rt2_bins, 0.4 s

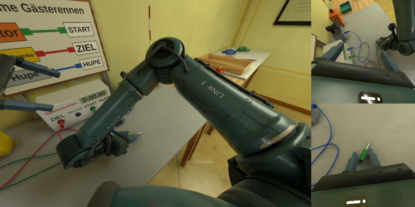R 388 -28 18, 45 -59 -67, -80 -60 0, 35. L 456 145 245, 18 -78 -61, -92 9 -38, 110. Base. Camera 109 -32 397, 72 -29 -62, -38 -93 0

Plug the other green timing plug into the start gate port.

0 128 128 126 128 128 128 255 128 128 128 128 128 128 0 128 128 128
